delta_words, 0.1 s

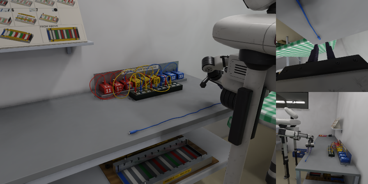R 490 428 1170, 59 71 38, -48 -8 88, 24. Base. Camera 511, 0 36 93, 100 0 0

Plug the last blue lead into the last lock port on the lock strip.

R right 29 down 14 tipnear 1 ccw 4 tipright 6
